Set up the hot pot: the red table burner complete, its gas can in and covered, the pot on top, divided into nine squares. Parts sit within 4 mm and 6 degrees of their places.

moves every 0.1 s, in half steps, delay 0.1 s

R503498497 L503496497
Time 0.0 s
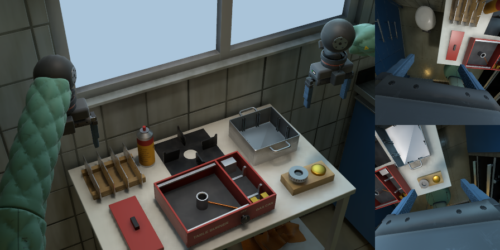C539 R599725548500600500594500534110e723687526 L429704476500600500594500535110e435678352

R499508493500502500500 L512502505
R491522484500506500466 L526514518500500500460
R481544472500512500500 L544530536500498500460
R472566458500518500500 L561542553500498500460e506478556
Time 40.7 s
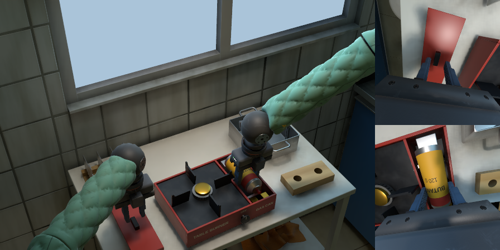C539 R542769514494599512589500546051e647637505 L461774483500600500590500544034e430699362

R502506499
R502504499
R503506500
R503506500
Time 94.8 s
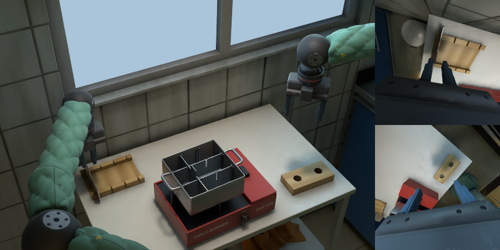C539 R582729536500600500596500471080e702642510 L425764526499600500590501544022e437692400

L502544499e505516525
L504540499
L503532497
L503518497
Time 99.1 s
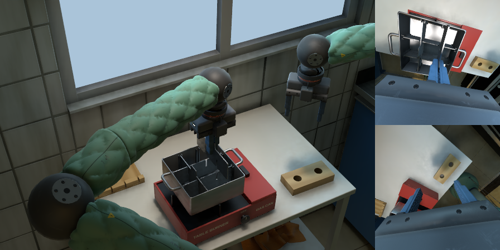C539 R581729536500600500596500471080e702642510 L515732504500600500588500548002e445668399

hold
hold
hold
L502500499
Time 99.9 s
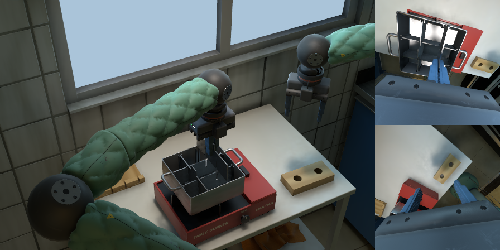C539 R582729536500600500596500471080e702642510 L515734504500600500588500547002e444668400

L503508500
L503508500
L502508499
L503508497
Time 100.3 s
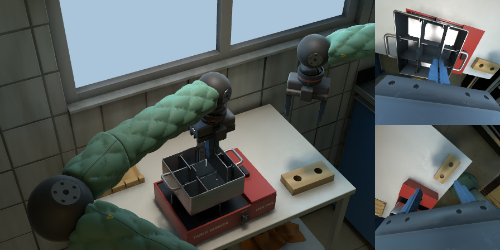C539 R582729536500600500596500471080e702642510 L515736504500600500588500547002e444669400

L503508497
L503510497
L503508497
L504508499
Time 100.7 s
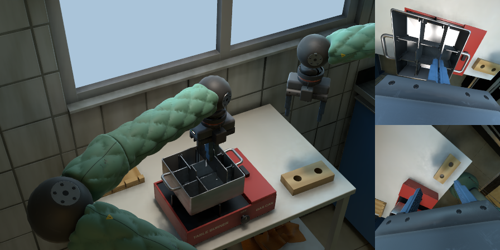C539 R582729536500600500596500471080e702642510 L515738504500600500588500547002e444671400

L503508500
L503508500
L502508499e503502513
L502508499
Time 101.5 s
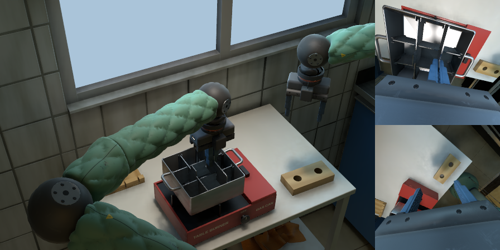C539 R582729536500600500596500471080e702641510 L515743504500600500588500547002e443672401

L502508499
L503508500
L504508499
L504508499
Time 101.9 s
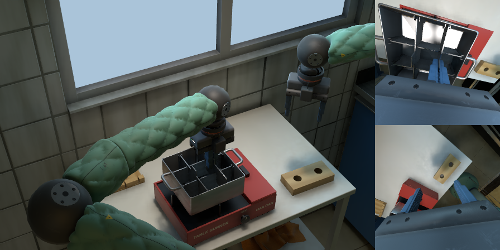C539 R582729536500600500596500471080e702641510 L515746504500600500588500547002e443673401

L502508499
L502508499
L503508497
L503508497
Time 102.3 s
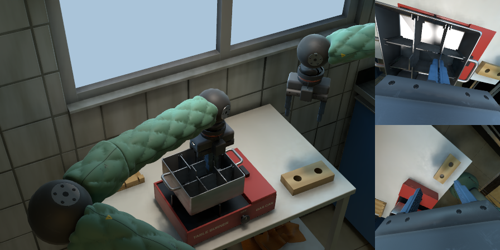C539 R582729536500600500596500471080e702641510 L515748504500600500588500548002e443674402

L503508497
L502504499500500500516
hold
L503498500
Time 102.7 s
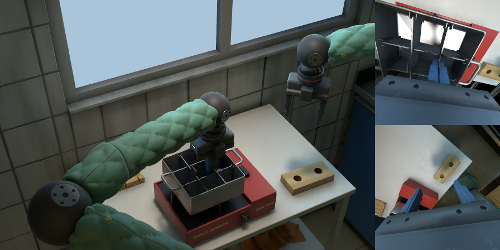C539 R582729536500600500596500471080e702641510 L515750504500600500588500547002e442675402

L504498499
hold
hold
L502478499e507490508
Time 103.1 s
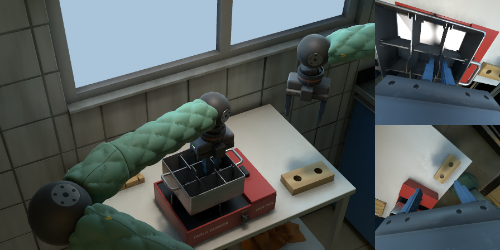C539 R582729536500600500596500471080e702641510 L515751504500600500588500547018e443675402

L502456496
L499428493
L494412487
L481402472e500476466
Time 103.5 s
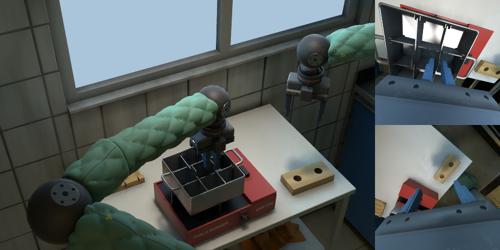C539 R582729536500600500596500471080e702641510 L515743504500600500588500547018e443672400

L469404458500500500540e495480451
L460410447500500500540e489490441
L459414446498500501540
L468434456498500501540
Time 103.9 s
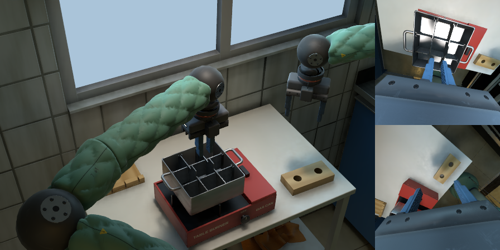C539 R582729536500600500596500471080e702642510 L509724496500600500588500547028e441668388

L480456470498500501531
L490476485
hold
hold
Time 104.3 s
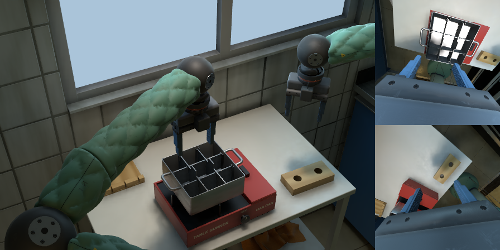C539 R582729536500600500596500470080e702642510 L503714489500600500588500547081e440668381

L503496497
hold
hold
hold
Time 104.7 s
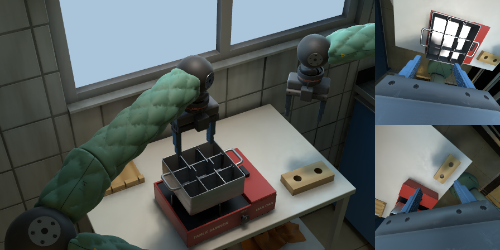C539 R582729536500600500596500471080e702642510 L503714489499600499588501547080e440668380

hold
hold
hold
hold
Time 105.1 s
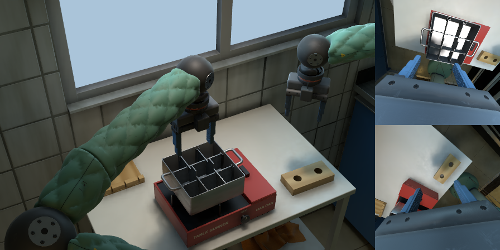C539 R582729536500600500596500471080e702642510 L503714489499600499588501547080e440668381

hold
hold
hold
hold
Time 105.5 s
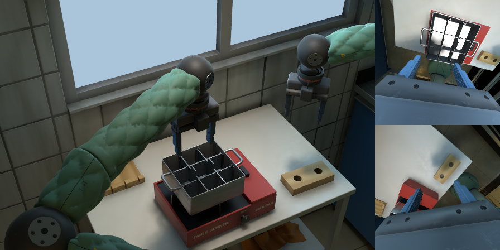C539 R582729536500600500596500471080e702642510 L503714489499600499588501547080e440668381

done
